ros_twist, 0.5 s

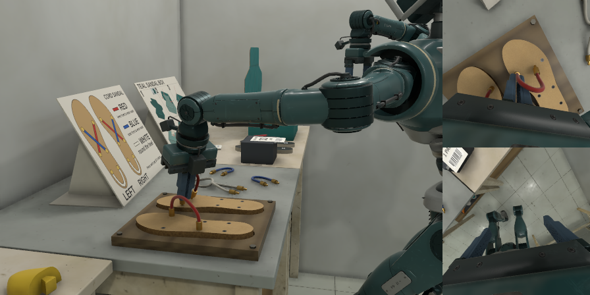R 314 -159 260, 0 0 -100, 0 -100 0, 110. L 352 584 62, 30 -9 -95, -27 -96 0, 5. Base. Camera -350 1223 375, 66 -72 -21, -74 -68 0

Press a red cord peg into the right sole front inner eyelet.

right_twist: {linear: {x: 0.000, y: 0.000, z: 0.000}, angular: {x: 0.00, y: 0.00, z: 0.00}}
right_gripper: {position: 0.110}
left_twist: {linear: {x: 0.000, y: 0.000, z: -0.030}, angular: {x: 0.00, y: 0.00, z: 0.00}}
left_gripper: {position: 0.000}
cmd_vel: {linear: {x: 0.000, y: 0.000}, angular: {z: 0.000}}
